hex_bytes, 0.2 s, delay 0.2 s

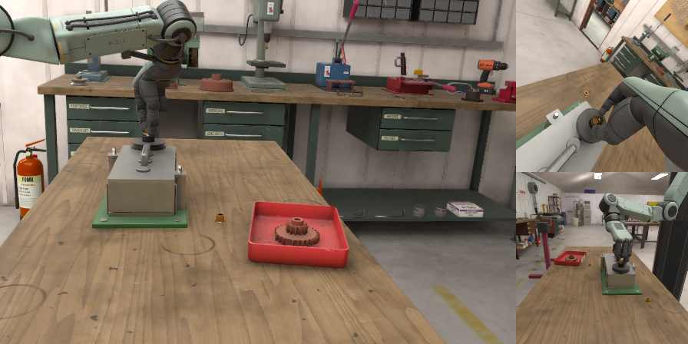R -237 228 1173, 1 100 0, -46 0 89, 13, tips 19 34 148, 21 79 150, 8 53 90, -13 49 80. Base. Camera 364, 1 26 96, 100 -6 0

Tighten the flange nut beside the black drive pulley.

80680380280B7FF7F2E36800800800800800800800800800800800800800800800
